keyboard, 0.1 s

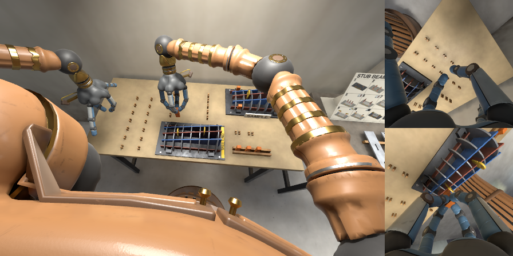R -79 649 460, 10 90 -42, -13 -41 -90, 11, tips 0 -11 177, 16 -1 178, 0 20 178, -18 2 176. L -431 651 456, 0 100 0, -100 0 8, 13, tips 0 17 179, 146 0 158, 0 -16 178, -146 0 157. Base. Head 17 62. Camera 867, 0 88 47, 100 0 0

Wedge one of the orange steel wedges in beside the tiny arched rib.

R> a11 f17 w4 x11
